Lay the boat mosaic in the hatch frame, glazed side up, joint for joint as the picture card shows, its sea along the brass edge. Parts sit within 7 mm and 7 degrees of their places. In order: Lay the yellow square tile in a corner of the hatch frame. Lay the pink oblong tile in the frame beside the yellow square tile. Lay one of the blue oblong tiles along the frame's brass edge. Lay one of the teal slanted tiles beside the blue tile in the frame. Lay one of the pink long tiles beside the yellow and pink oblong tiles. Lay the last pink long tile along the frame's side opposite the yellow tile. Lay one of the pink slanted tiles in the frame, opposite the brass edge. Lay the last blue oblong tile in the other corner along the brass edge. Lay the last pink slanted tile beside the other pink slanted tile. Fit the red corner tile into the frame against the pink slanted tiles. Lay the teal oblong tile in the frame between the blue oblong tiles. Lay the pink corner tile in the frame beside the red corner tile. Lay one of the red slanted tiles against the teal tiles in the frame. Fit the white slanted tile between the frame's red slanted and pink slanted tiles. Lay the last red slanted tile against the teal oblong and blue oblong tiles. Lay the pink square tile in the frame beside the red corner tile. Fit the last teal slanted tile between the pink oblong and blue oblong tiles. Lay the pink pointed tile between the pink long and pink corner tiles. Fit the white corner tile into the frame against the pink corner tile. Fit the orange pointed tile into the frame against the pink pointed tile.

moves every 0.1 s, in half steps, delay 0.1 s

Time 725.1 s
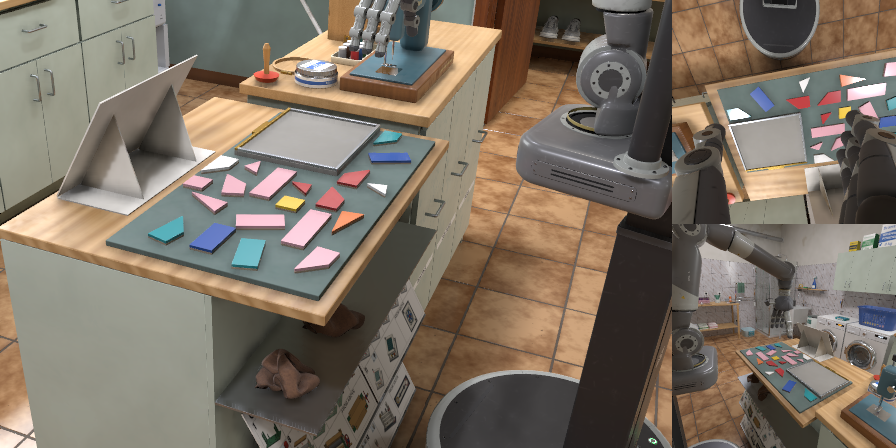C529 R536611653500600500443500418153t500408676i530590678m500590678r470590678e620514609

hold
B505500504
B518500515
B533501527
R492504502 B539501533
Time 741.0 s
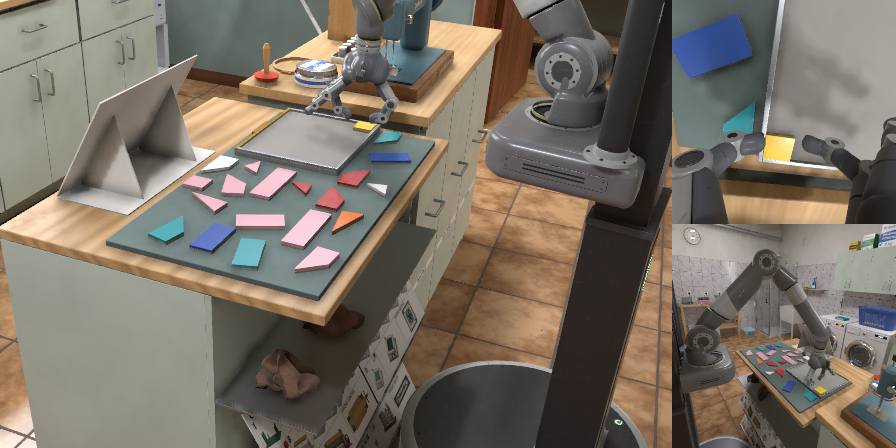C529 R525677703496600501402496521044t500465658i530624657m500532661r470625657e569536649

R458492409499458498500
R460498408499458498500
R458500409498458501500
R458500409498458501500
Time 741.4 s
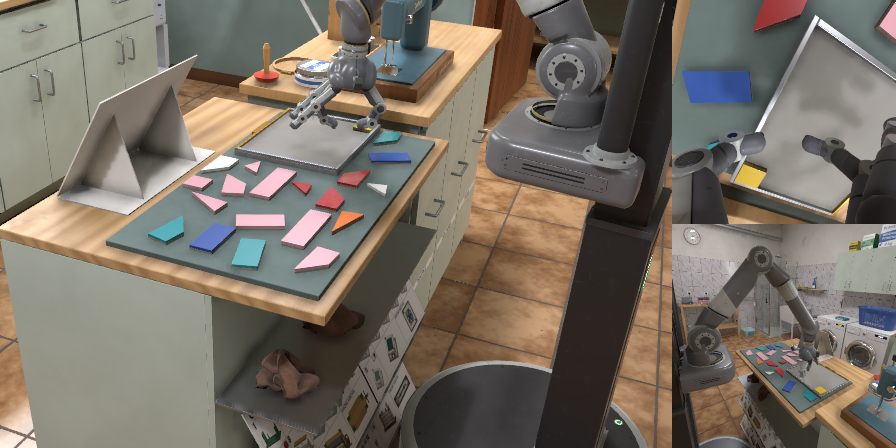C529 R517675683496600500401496489044t500465658i530624657m500532661r470625657e568533640

R460500408500456500500
R459500406500456500500
R458500407498458501500
R458500409498458501500
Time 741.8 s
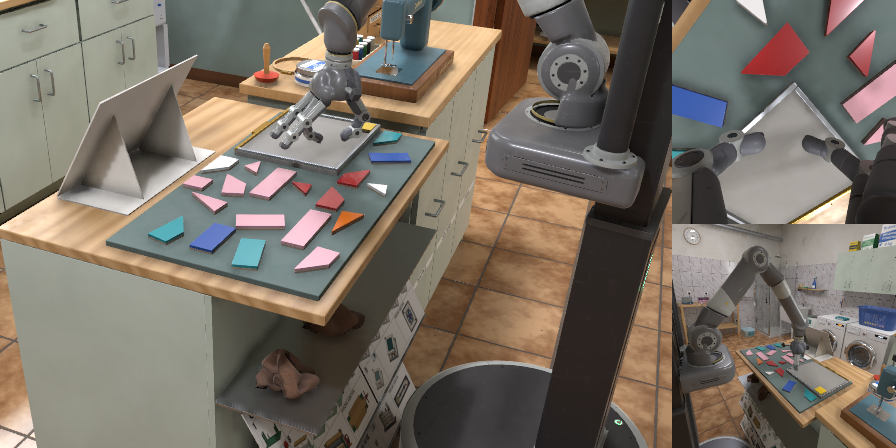C529 R507675662496600499410496457044t500465658i530624657m500532661r470625657e567531634

R458500409500458500500
R460498408500458500500
R460498408498458501500
R458500409498458501500e479510470
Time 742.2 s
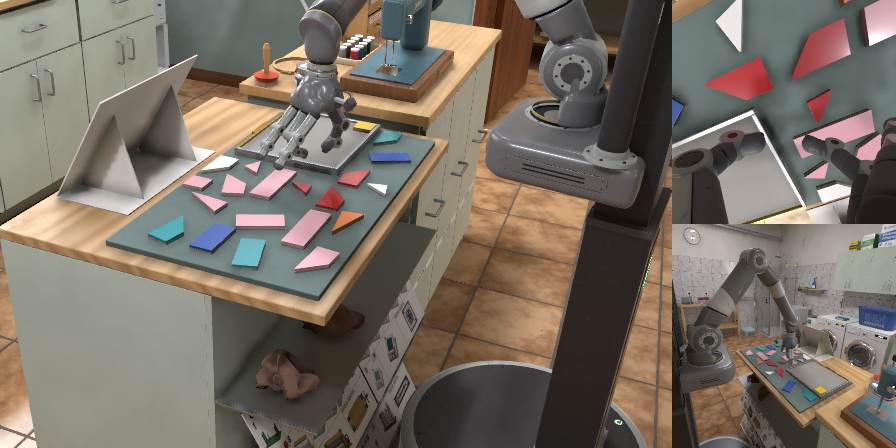C529 R498675642497600498429496430044t500465658i530624657m500532661r470625657e564532628

R458502409500458500500
R459500406500458500500
R458498409498458501500
R458500409498458501500
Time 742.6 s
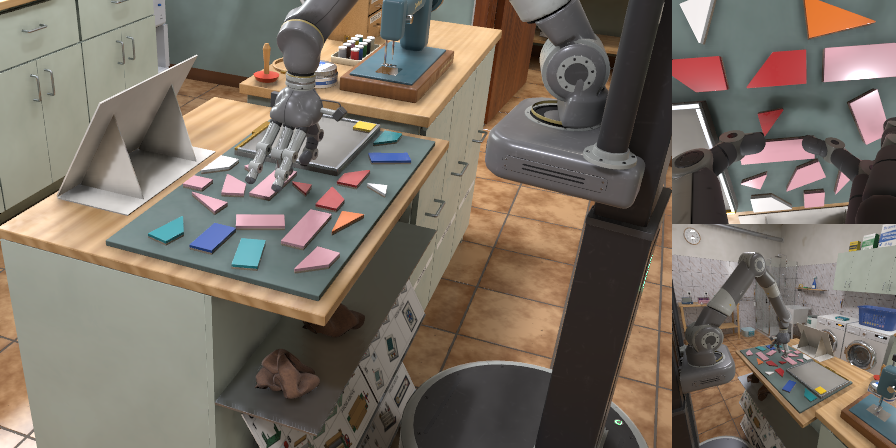C529 R489675621498600497456496410044t500465658i530624657m500532661r470625657e559534621

R458502409500458500500
R460506408500458500500
R463512414498460501500
R465520423498464501500
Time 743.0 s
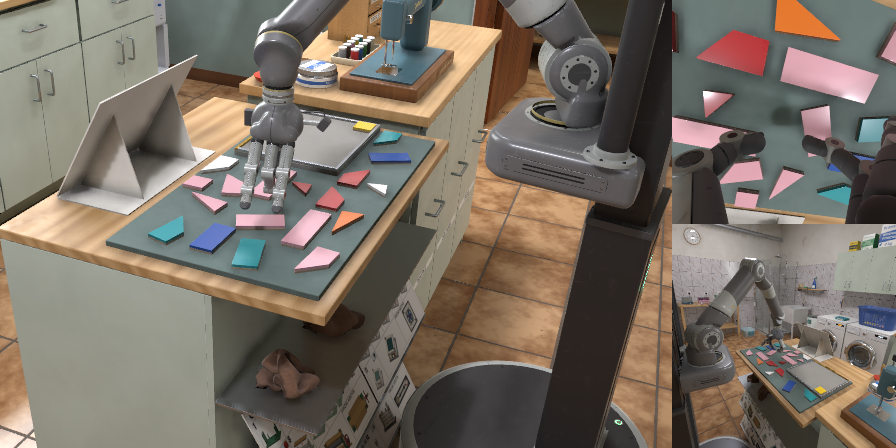C529 R480676601500600496487496401044t500465658i530624657m500532661r470625657e553539616

R472524438500472500500
R480526454501480502500
R490520474499488503500
R496508491498494501500
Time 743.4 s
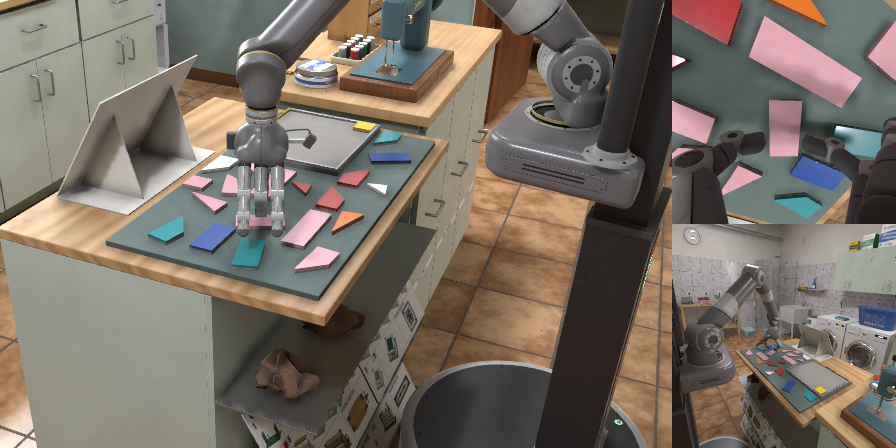C529 R475682589501600496507496400044t500465658i530624657m500532661r470625657e546546611

hold
hold
hold
R501516502
R502532504
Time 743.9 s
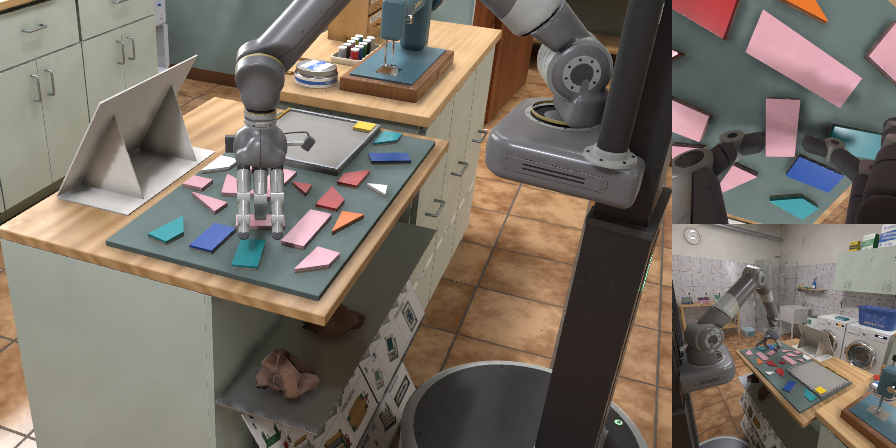C529 R474682588501600496508496400044t500465658i530624657m500532661r470625657e545547611

R501530502
R502518499
hold
R501502502
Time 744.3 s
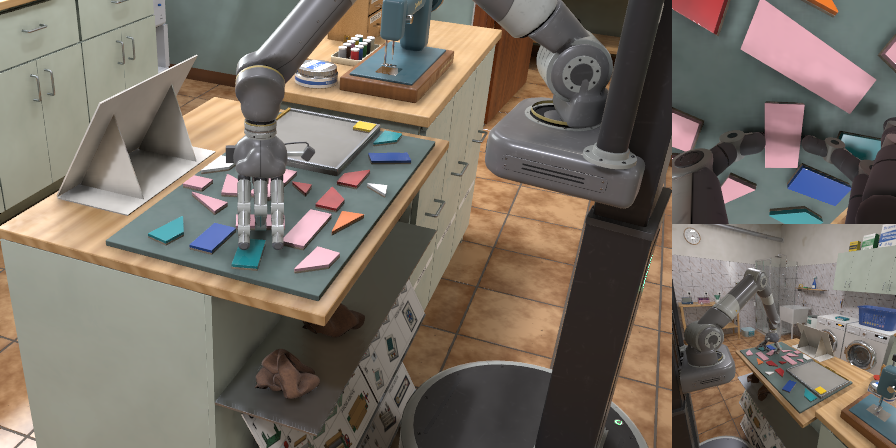C529 R474688588501600496508496400044t500465658i530624657m500532661r470625657e543550611

hold
R500500500
Rt500506500m500495500
hold
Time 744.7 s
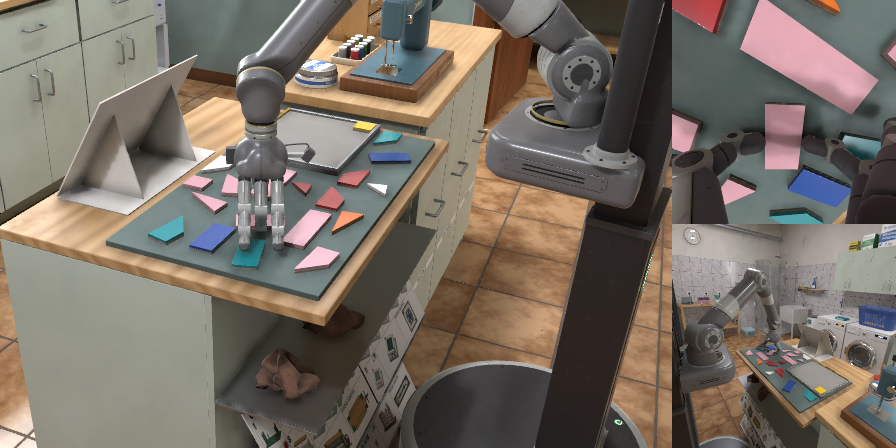C529 R474688588501600496508496400044t500465658i530624657m500532661r470625657e543550611

Rt500501500m500494500
Rt500501499m500497499r500499501
Rt500502499i500494505m500496498r500494505
Ri500493506r500493506
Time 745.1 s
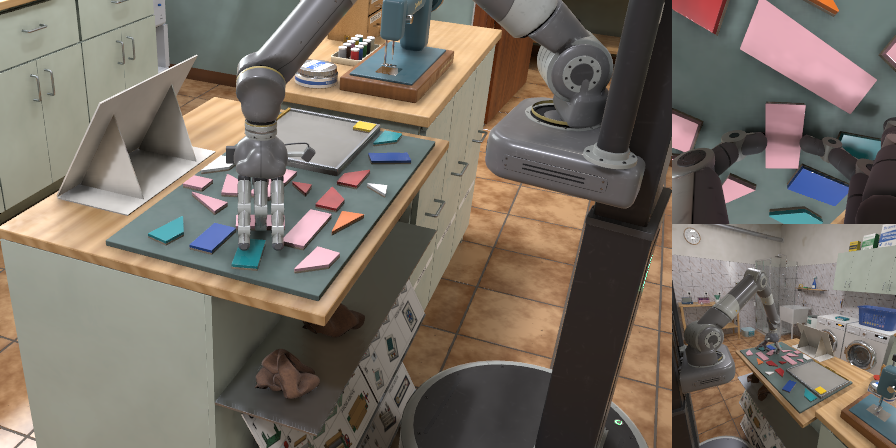C529 R474688588501600496508496400039t500467658i530624657m500529661r470624657e543550611

Rt500504499i500493506m500496499r500493506
Ri500492506r500492506
Rt500503499i500493505r500493505
hold
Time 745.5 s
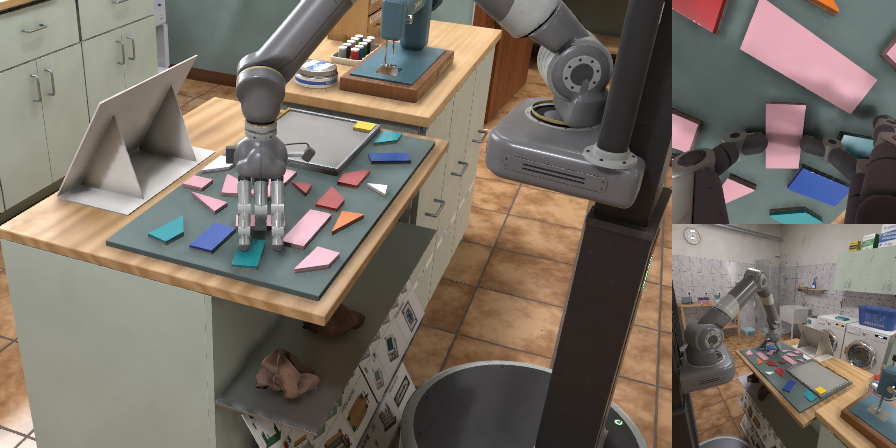C529 R474688588501600496508495400038t500468658i530615665m500529660r470617664e543550611

Ri500495503m500496498r500493505
R501500502i500495503r500493505
R501498502
R501496502
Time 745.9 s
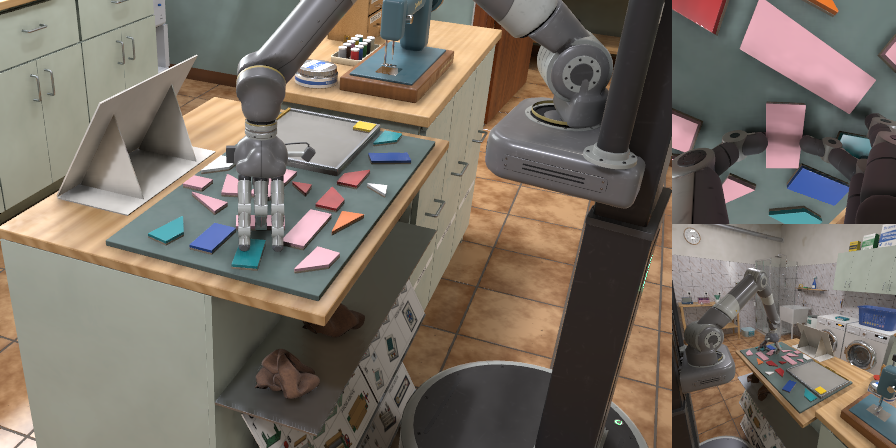C529 R474688588500600495508495400038t500468658i530609669m500529660r470614665e543550611

hold
R500496500
R499492503
R503476516
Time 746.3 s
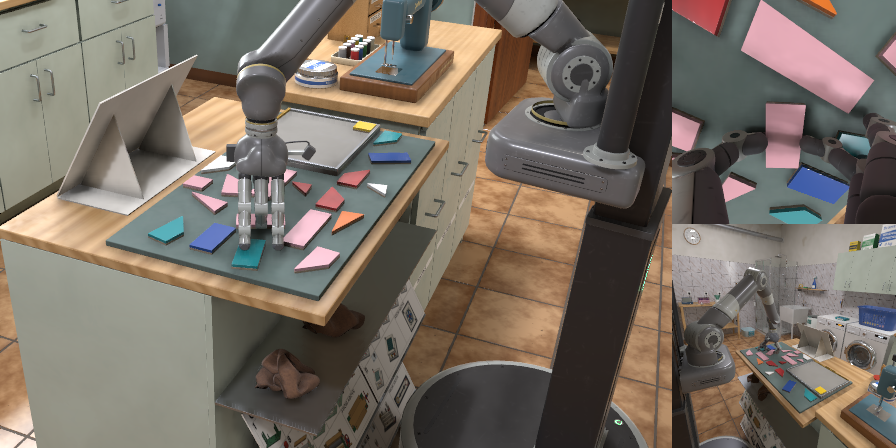C529 R475687588501600495508495400038t500468658i530608669m500529660r470611668e543550612

R508460531500504500500
R515456550500506500500
R521462567500506500500e533466522
R525472584500508500500e532470529
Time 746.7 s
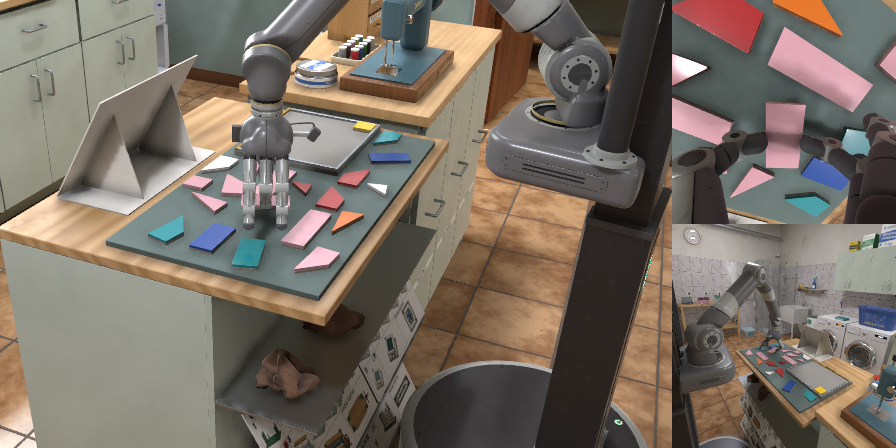C529 R477679597500600495505495400038t500468658i530608669m500529660r470609669e548544615

R526484592500510500500
R527494598502510499500
R529498597501510497500
R529498597500510500500
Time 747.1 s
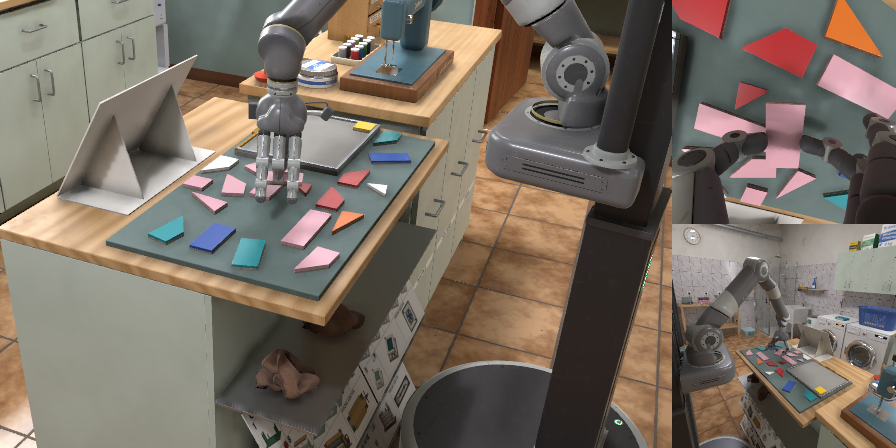C529 R483676618500600496498496400038t500468658i530608669m500529660r470609669e554539623

R529500597500510500500
R527500598500510500500
R526500596502510499500
R528498595502510499500
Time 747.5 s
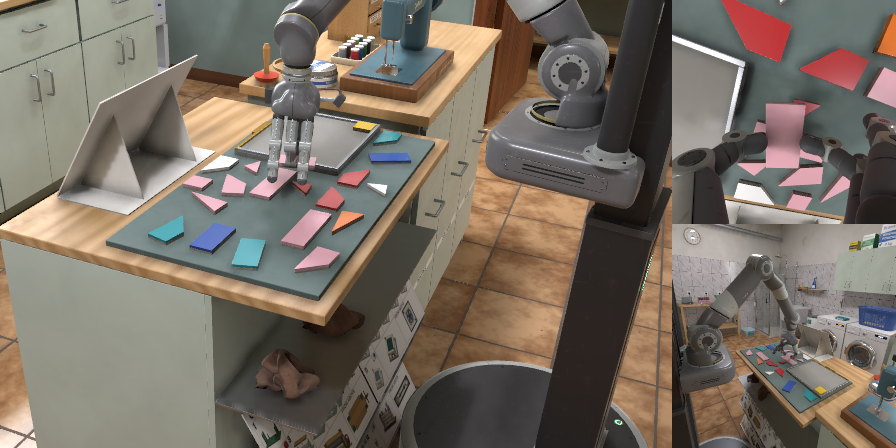C529 R489676639499600495491495401038t500468658i530608669m500529660r470609669e559537633

R529498597500510500500
R527500598500510500500
R527500598500510500500
R529500597502510499500
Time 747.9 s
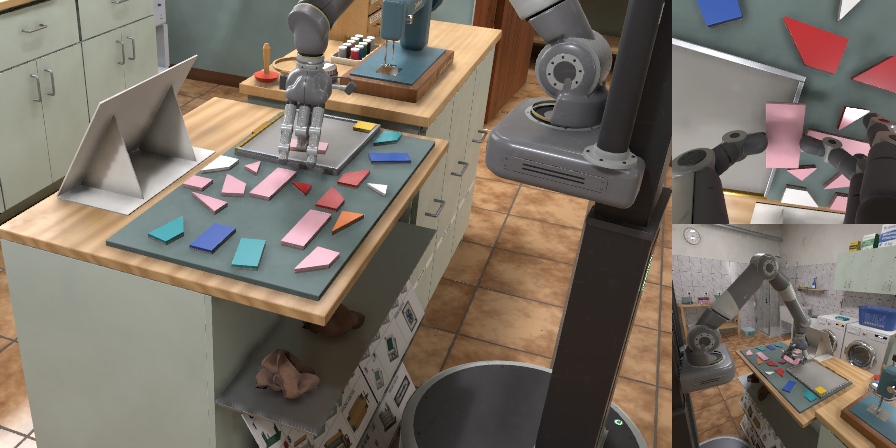C529 R495676661499600496483495402038t500468658i530608669m500529660r470609669e563537642

R531500596502510499500
R529500597500510500500
R526500596500510500500e511514537
R526498596500508500500e508514536
